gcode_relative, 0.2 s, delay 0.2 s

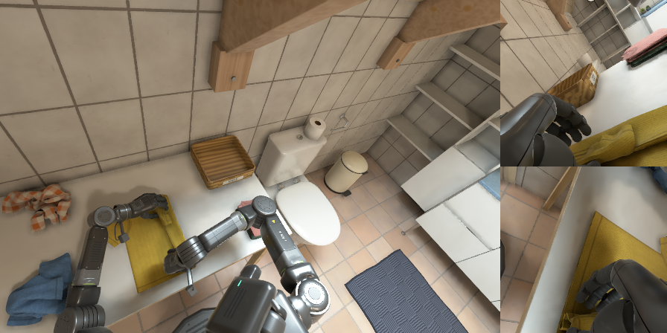R 350 28 39, 1 -45 -89, 33 85 -42, 31, tips 15 24 125, 21 70 125, 4 70 125, -12 70 122, -27 72 110. L 596 39 36, 2 -52 -86, -18 84 -51, 32, tips 15 -24 124, 21 -71 125, 4 -71 125, -13 -71 122, -28 -73 109. Base. Camera 108 147 994, 45 -46 -76, -48 -85 23

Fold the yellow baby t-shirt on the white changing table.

T1 G91 G1 X-0.3 Y5.7 Z9.9 A3.5 B0.4 C0.9 S34.6
T2 G91 G1 X-0.3 Y7.1 Z9.9 A3.8 B0.4 C0.8 S34.4
